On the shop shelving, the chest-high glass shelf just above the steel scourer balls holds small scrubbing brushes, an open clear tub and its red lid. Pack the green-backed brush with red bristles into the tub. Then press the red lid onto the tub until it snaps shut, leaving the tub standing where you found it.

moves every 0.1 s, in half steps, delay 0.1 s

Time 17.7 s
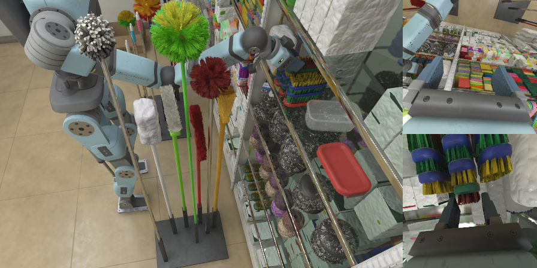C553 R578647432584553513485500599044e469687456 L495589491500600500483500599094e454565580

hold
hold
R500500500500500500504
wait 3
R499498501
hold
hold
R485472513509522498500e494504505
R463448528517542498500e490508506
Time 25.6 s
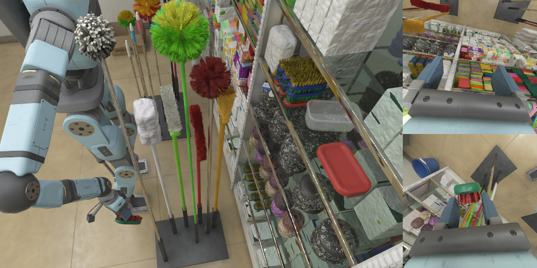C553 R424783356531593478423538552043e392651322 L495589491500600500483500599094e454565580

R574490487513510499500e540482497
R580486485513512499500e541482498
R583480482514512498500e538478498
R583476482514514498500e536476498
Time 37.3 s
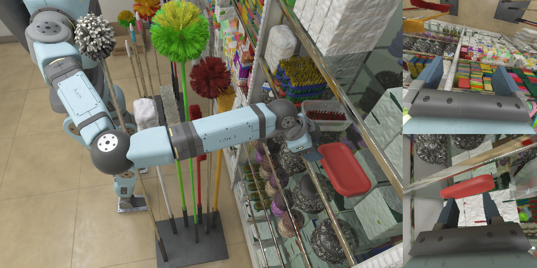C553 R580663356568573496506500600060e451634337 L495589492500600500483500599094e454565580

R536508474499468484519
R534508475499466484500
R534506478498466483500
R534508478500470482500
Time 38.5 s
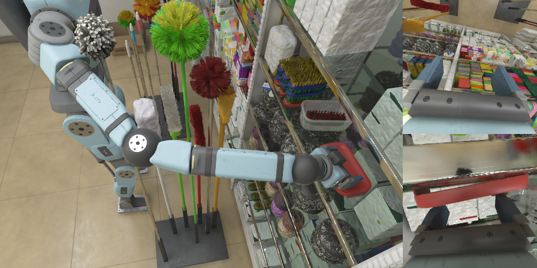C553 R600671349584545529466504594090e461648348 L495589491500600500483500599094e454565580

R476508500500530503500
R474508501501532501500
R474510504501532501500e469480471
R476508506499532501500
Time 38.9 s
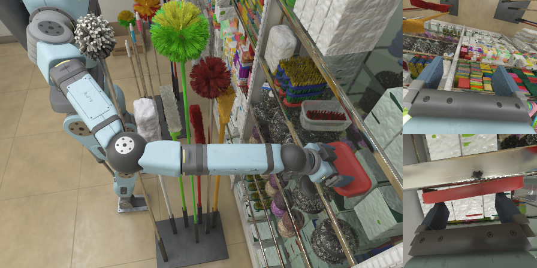C553 R595671349589545510487505599090e454642340 L495589492500600500483500599094e454565580

R478508506499534501500
R487508504499536501500
R500508500499536501500
R501508504501536499500
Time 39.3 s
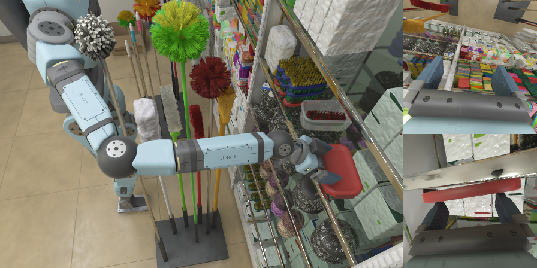C553 R591671350588545486512506599090e453644340 L495589491500600500483500599094e454565580

R491512511507536499500
R482514516510536499500
R479516519509536498500
R479518519509536498500
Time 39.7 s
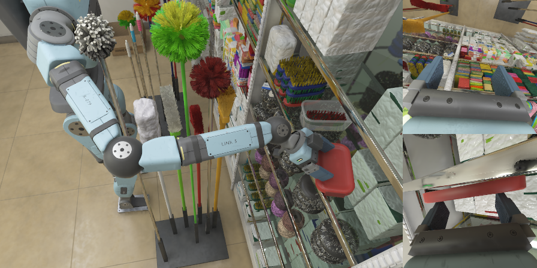C553 R589671353583544465538502593090e454648343 L495589492500600500483500599094e454565580

R483518520506538500500
R486510518503532503500
R489498512501518504500
R490488504502502506500e498488494
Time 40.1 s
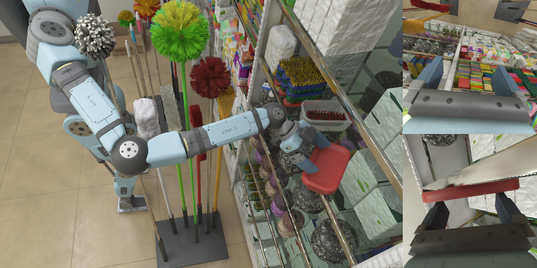C553 R585672356572545448558500581090e457650346 L495589492500600500483500599094e454565580

R489480494505490506500e486478481
R488484487505480506500
R488492484502470506500
R490498482502464506500
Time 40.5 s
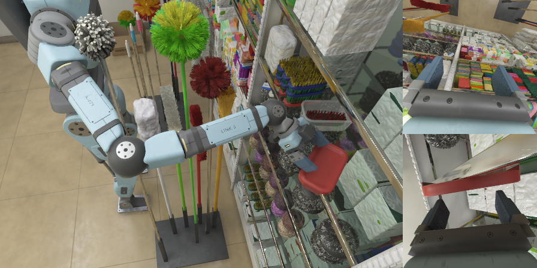C553 R582669355575550457550500587090e452646340 L495589491500600500483500599094e454566580

R490502482502464506500
R488502484502464506500
R487500482502464506500
R486498481502464506500
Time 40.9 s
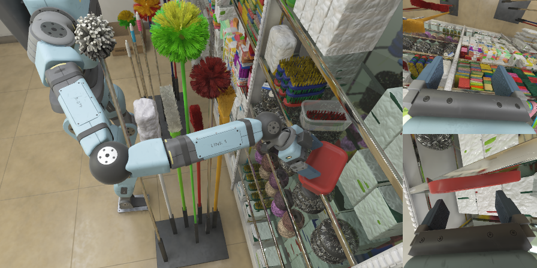C553 R580669351582554480524500597090e444642334 L496589491500600500483500599094e454566580

R485498484502464506500
R487500482500464506500
R487500482500464506500
R485500484500464506500
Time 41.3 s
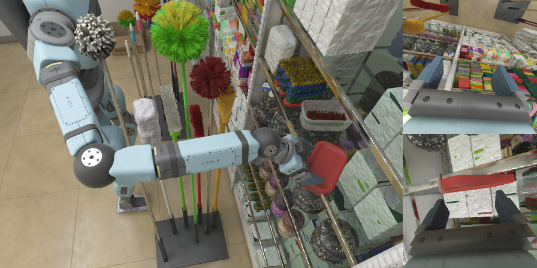C553 R577669347582557503497500600090e440639331 L495589491500600500483500599094e454566580

R484498482500464506500
R484498482498464507500
R485500484498464507500e501498501
R485500484497464505500
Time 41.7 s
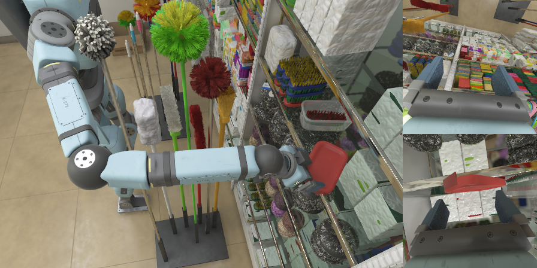C553 R573668343575561524470500595090e439638330 L495589491500600500483500599094e454565580

R484498482497464505500
R484500482497464505500
R484498482497464505500
R483498481497464505500
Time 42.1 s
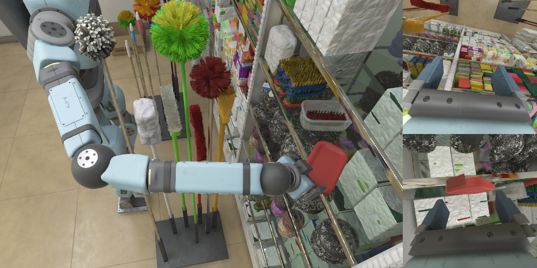C553 R570668339564565542445500584090e442639332 L495589491500600500483500599094e454565580

R483500481496464504500
R487500485497472503500
hold
hold
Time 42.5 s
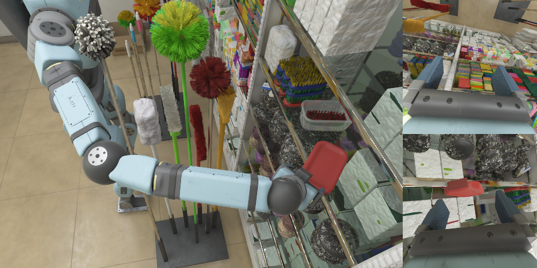C553 R567668335551567554427500569090e446640335 L495589491500600500483500599094e454565580

hold
hold
hold
R499500499
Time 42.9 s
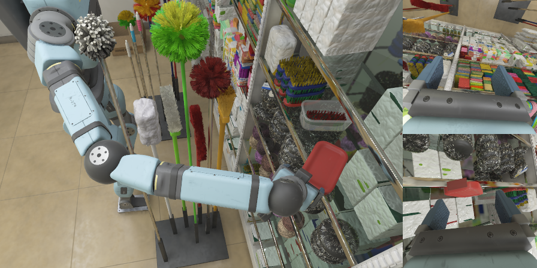C553 R567668335551567554428500569090e446640335 L495589491500600500483500599094e454565580

hold
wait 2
R530500522503514497469
R560502546505526493500
R572502559506532492500e523506517
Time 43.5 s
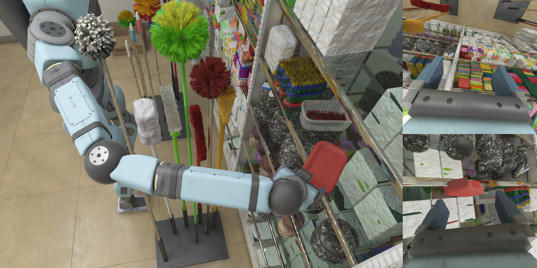C553 R571668339556566551433500574073e448642336 L495589491500600500483500599094e454565580

R569502556508532491500e523504517
R565504552506528492500
R558506544505524493500
R546514531502514496500
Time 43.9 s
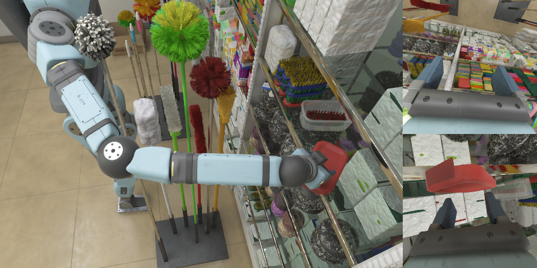C553 R586669350569560540451500587059e455643341 L495589491500600500483500599094e454565580

R530522519500506497500
R516522509
R504518502500504500500
R492508500500510500500
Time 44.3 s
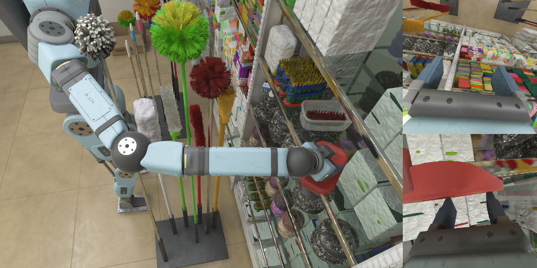C553 R592673354572558536455500589059e458645345 L496589491500600500483500599094e454565580

R484508501499514501500
R482506500499516501500
R484502501500514500500
R487490498
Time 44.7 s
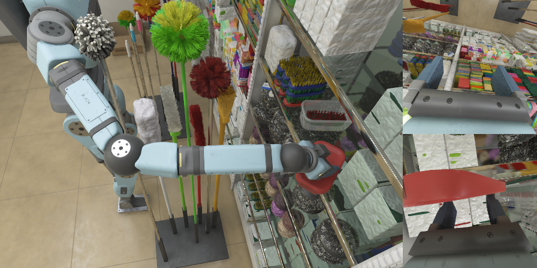C553 R588673354576558528465500594059e453643340 L495589491500600500483500599094e454565580

R485478492500498503500
R474476477498486504500
R464486463498474504500
R459492451497466505500
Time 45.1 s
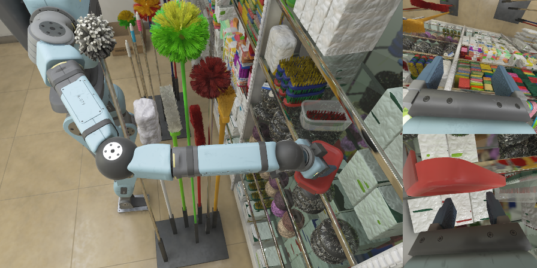C553 R584669351573560532460500592059e449642337 L495589491500600500483500599094e454565580

R458496449497464505500e493490493
R458500449497464505500e495492497
R458496449497466505500e504498502
R456496451495466507500e510494505
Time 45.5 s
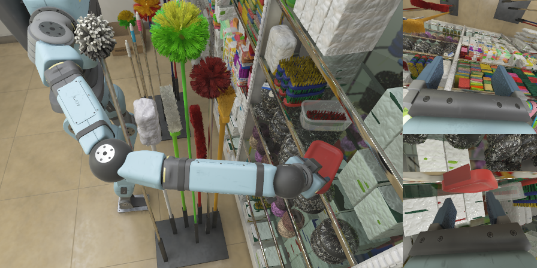C553 R574668339560564549437500578059e448641337 L495589491500600500483500599094e454565580

R459496454496468504500
R475498472497480503500
R492500491499492501500
hold
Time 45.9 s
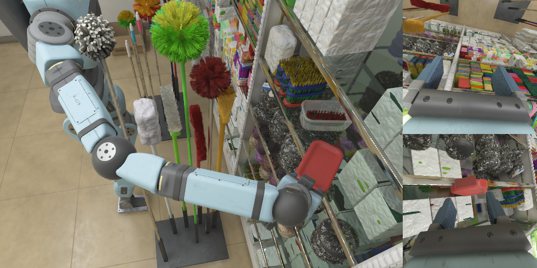C553 R567667332548566557423500564059e450640337 L495589491500600500483500599094e454566580

hold
hold
hold
R507524499499498501503
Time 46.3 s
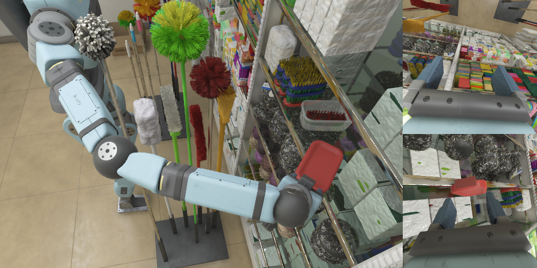C553 R567667332548567557423500564059e450640338 L495589491500600500483500599094e454566580

R513548499499494501500
R515558502499494501500
R517554504499494501500
R515538508
